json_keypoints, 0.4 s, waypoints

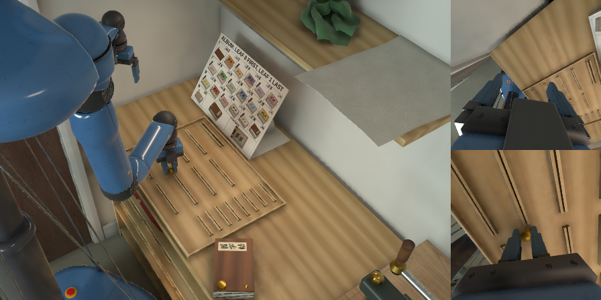R 431 -158 833, 0 0 -100, 77 -64 0, 23. L 597 125 1025, 0 0 -100, 26 -96 0, 94. Base. Camera -533 -852 2136, 63 31 -72, 45 -89 1
{"right": {"points": [431.0, -158.1, 953.0, 414.4, -144.2, 833.1, 447.5, -171.5, 833.0]}, "left": {"points": [596.2, 125.4, 1145.3, 611.5, 70.2, 1025.4, 581.5, 180.2, 1025.2]}, "base": [0.0, 0.0, 0.000]}

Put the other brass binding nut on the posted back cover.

{"right": {"points": [398.9, -295.3, 989.6, 382.5, -289.5, 870.4, 401.3, -296.9, 869.2]}, "left": {"points": [595.9, 125.2, 1145.5, 611.2, 70.0, 1025.6, 581.2, 180.0, 1025.4]}, "base": [0.0, 0.1, 0.000]}
